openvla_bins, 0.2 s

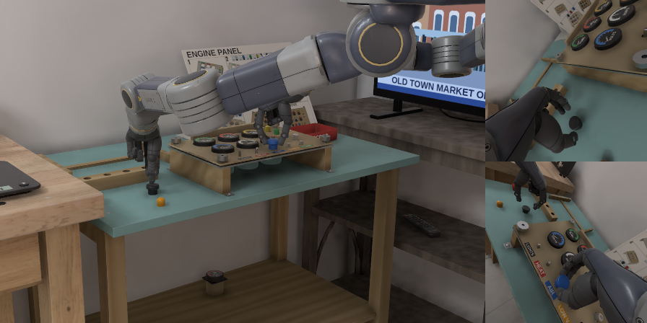R 75 -54 1648, -2 97 26, -92 -12 37, 22, tips 15 28 124, 24 65 125, 6 65 125, -10 43 56, -22 42 51. L -205 28 1544, -1 96 28, 12 28 -95, 42, tips 15 -18 124, 23 -75 125, 6 -75 125, -10 -40 66, -21 -40 59. Base. Camera 500, 1 -96 -27

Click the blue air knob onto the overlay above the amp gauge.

128 128 128 128 128 128 19 126 119 131 129 132 129 128 131 129 128 128 128 128 128 128 128 128 128 128 128 128 111 128 128 128 128 128 128 128 128 128 128 128 128 128 128 128 128 128 128
